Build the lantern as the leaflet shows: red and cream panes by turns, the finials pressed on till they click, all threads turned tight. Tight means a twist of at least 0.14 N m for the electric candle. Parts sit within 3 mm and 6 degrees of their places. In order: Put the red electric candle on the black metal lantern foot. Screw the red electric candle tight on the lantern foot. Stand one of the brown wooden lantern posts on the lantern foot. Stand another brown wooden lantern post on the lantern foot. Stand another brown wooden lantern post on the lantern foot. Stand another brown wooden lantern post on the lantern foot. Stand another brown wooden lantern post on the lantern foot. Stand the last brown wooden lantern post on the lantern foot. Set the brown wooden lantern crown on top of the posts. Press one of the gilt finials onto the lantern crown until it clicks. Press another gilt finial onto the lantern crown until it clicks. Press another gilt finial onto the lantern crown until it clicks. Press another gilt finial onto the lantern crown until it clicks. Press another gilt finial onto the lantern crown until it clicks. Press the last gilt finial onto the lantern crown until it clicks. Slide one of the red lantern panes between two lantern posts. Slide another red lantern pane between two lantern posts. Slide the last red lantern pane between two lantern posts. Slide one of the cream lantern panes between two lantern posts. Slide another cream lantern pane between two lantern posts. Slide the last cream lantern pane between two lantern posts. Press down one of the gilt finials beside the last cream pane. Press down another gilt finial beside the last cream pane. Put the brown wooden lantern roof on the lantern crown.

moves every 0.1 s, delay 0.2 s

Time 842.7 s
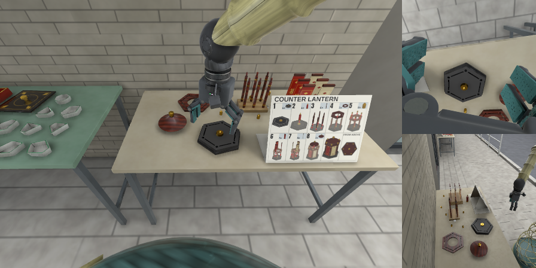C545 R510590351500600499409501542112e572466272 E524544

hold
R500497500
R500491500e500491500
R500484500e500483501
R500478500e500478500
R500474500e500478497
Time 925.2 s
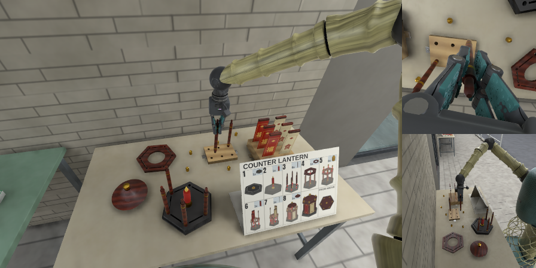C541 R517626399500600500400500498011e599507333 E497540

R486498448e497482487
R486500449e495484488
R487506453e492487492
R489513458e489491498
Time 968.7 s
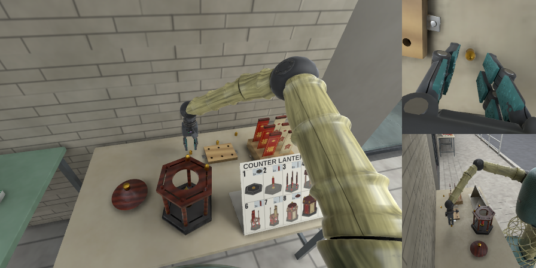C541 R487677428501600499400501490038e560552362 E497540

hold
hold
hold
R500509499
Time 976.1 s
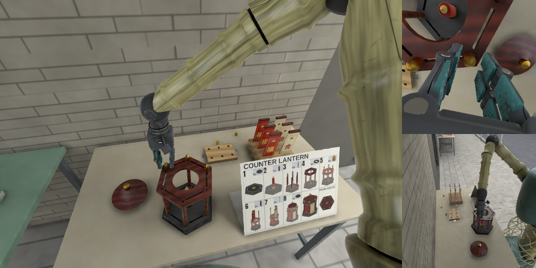C541 R468624360501600500400501491032e562495334 E497540

R518477530
R522491535500499500500e522510505
R523505538500499500500e519517511
R524519540500499500500e514521514
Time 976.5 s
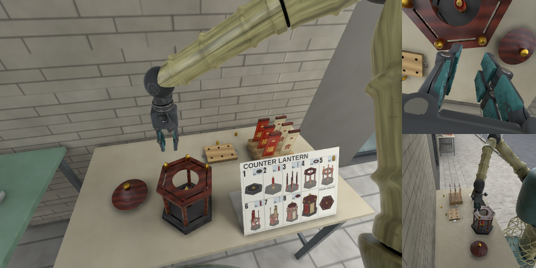C541 R475611372500600500401500490032e572495332 E497540

R524527540500499500500e511523516
R525529540500498500500e510524516
R525528540e509525516
R525529540501499499500e509526515
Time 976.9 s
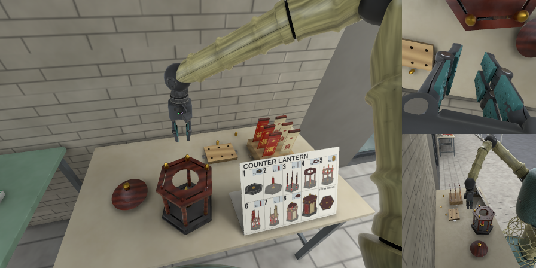C541 R487621390500600499401500488032e578505339 E497540

R525529540501499499500e508527515
R524529540501498500500e508527514
R524529540e506527514
R525529540501499500500e505528513
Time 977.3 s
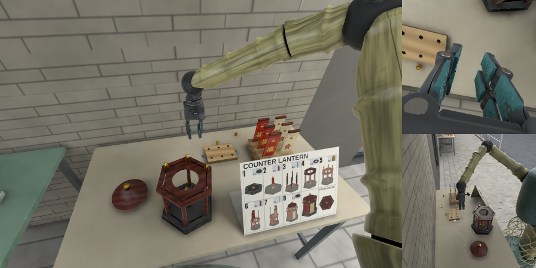C541 R498633407500600498401500486032e582517346 E497540

R525529540501499500500e504530513
R525529540501498500500e503531513
R525529540e502532513
R525529541501499500500e501533512
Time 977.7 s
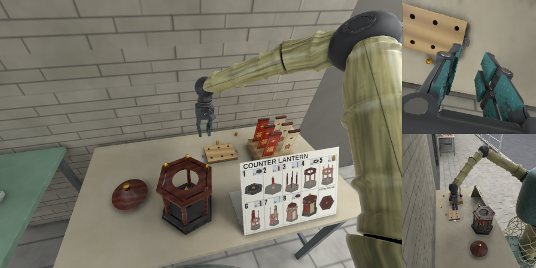C541 R509646425500600498401500483032e584531352 E497540

R524529540501499500500e498534512
R523529539501499500500e496534511
R522530537e494534510
R518533530502499500500e493534510
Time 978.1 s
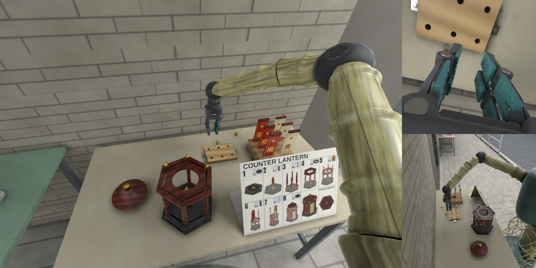C541 R519657440500600498402499482032e584547357 E497540

R512536521e492532509
R505532511501499499500e493525505
R500525503
R498514500501500500500
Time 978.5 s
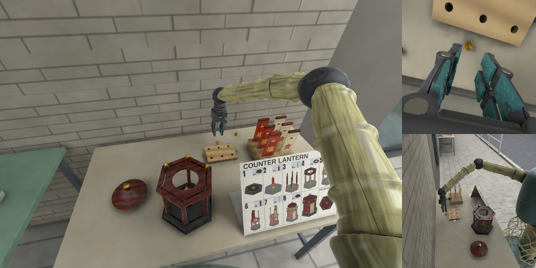C541 R527672452500600498402499481032e581561361 E497540

hold
hold
hold
R499510499
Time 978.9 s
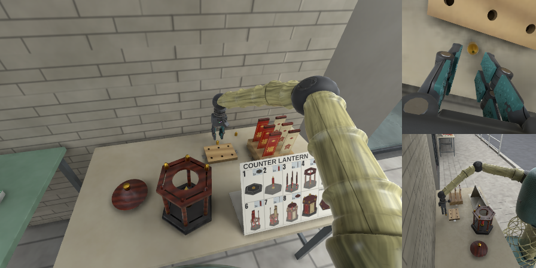C541 R527677452500600499402500480032e580563361 E497540

R498520499
R499523499
R500518500
R499510499
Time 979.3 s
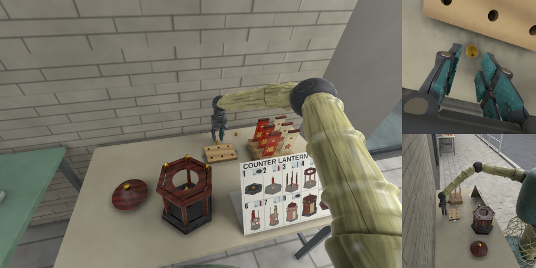C541 R527684452500600499402500480032e579567362 E497540

hold
hold
R500500500500500500468
hold
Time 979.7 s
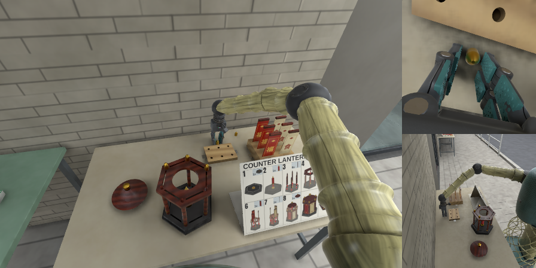C541 R526687452500600499402500480032e578568362 E497540

hold
hold
hold
hold
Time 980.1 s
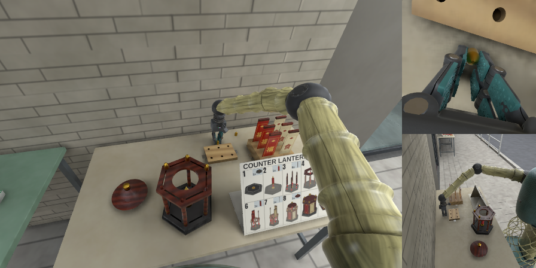C541 R527687452500600499402500480017e578569362 E497540

R500483500500498500500
R499466499500496500500e509480496
R498456494500495500500e513472493
R498457487500494500500e514468492
R495462477500493500500e517466490
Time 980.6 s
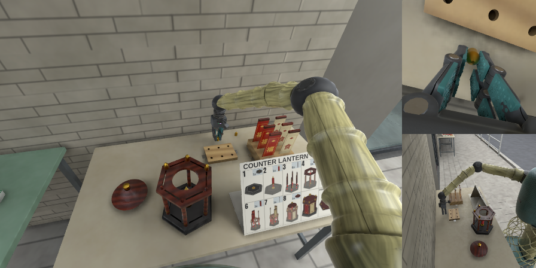C541 R526675451500600499403500476017e581560361 E497540

R493469467499493500500e518466488
R492472459499493500500e519466486
R491472455499493500500e518466485
R491473454499493500500e516467484
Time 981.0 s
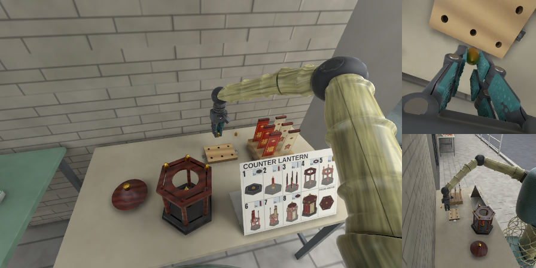C541 R523660437500600500406500465017e589545355 E497540

R490473453499492500500e515470484
R490473453499492499500e514472484
R490473454499493499500e513473484
R490473454499493500500
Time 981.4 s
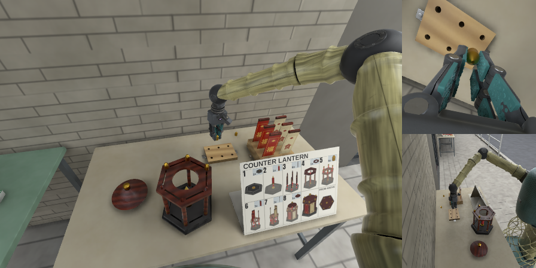C541 R518647415501600500411501454017e596530348 E497540

R490473454498492500500
R491473453498492500500e511477482
R491473454499493500500e511479482
R490473454499493500500e510478482
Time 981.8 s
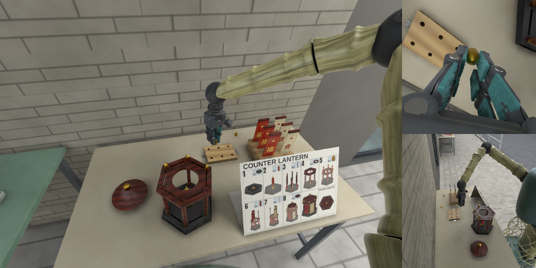C541 R514636397500600500417500445017e601518340 E497540

R490473454499493500500e507479483
R490474454499492500500e507480483
R490473454499492500500e506481483
R490473454499493500500e506482483
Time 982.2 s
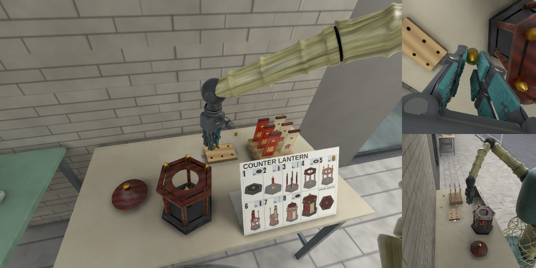C541 R510624377500600500423500436017e605508331 E497540

R491475454499493499500e504483483
R490478455499493499500e502485485
R490485457499493500500
R491498459499494500500
